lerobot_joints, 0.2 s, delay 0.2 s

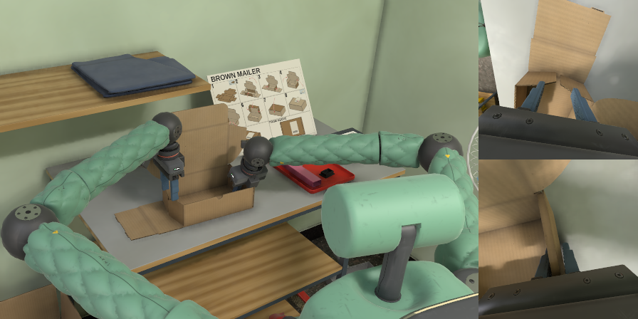R joints 99 35 -102 98 -107 68 -120, 893 -90 21, 45 5 -89, 14 -99 1, 18. L joints 96 37 -90 90 96 -91 153, 859 147 83, 2 -5 -100, 99 16 1, 52. Torso joints 455. Base. Camera -507 529 972, 80 -35 -48, -37 -93 5
{"right_j1.pos": 99.2, "right_j2.pos": 34.8, "right_j3.pos": -101.7, "right_j4.pos": 98.2, "right_j5.pos": -107.3, "right_j6.pos": 68.3, "right_j7.pos": -119.7, "right_grip.pos": 17, "left_j1.pos": 96.5, "left_j2.pos": 36.7, "left_j3.pos": -89.7, "left_j4.pos": 90.0, "left_j5.pos": 95.6, "left_j6.pos": -90.8, "left_j7.pos": 152.9, "left_grip.pos": 47, "t1.pos": 455.1, "forward.pos": 0.0, "left.pos": 0.0, "turn_left.pos": 0.0}

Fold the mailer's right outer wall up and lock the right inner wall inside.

{"right_j1.pos": 98.3, "right_j2.pos": 34.7, "right_j3.pos": -103.0, "right_j4.pos": 99.0, "right_j5.pos": -111.7, "right_j6.pos": 66.9, "right_j7.pos": -116.9, "right_grip.pos": 18, "left_j1.pos": 96.3, "left_j2.pos": 36.7, "left_j3.pos": -89.9, "left_j4.pos": 90.1, "left_j5.pos": 95.3, "left_j6.pos": -90.6, "left_j7.pos": 152.9, "left_grip.pos": 47, "t1.pos": 453.1, "forward.pos": 0.1, "left.pos": 0.0, "turn_left.pos": 0.0}
